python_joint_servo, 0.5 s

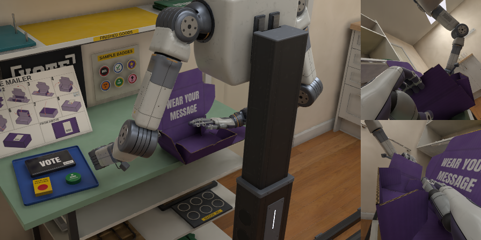R joints -14 17 -12 71 108 -65 -108, 292 -93 832, 2 68 -73, 41 67 63, 29, tips 53 105 75, 27 144 97, 4 153 102, -18 145 97, -41 125 80. L joints -10 30 -14 69 128 -88 -125, 292 173 917, 5 -84 -55, -4 54 -84, 46, tips 15 -16 124, 21 -77 125, 4 -77 125, -12 -77 122, -27 -80 109. Torso joints 927. Base. Camera -900 934 1766, 71 -53 -47, -59 -80 0
right.servo_j([-0.243, 0.297, -0.204, 1.246, 1.894, -1.142, -1.878])
right.gripper.move(0.029)
right.move_thumb(0.053, 0.105, 0.075)
right.move_index(0.027, 0.144, 0.097)
right.move_middle(0.004, 0.153, 0.102)
right.move_ring(-0.018, 0.145, 0.097)
right.move_little(-0.041, 0.125, 0.080)
left.servo_j([-0.169, 0.521, -0.245, 1.209, 2.234, -1.537, -2.176])
left.gripper.move(0.046)
left.move_thumb(0.015, -0.016, 0.124)
left.move_index(0.021, -0.077, 0.125)
left.move_middle(0.004, -0.077, 0.125)
left.move_ring(-0.012, -0.077, 0.122)
left.move_little(-0.027, -0.080, 0.109)
torso.move(0.927)
base.move(0.000, 0.000, 0.000)

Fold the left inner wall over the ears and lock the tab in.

right.servo_j([-0.240, 0.297, -0.207, 1.239, 1.891, -1.143, -1.873])
right.gripper.move(0.030)
right.move_thumb(0.056, 0.103, 0.075)
right.move_index(0.027, 0.144, 0.096)
right.move_middle(0.004, 0.153, 0.101)
right.move_little(-0.040, 0.123, 0.085)
left.servo_j([-0.191, 0.479, -0.274, 1.324, 2.156, -1.406, -2.116])
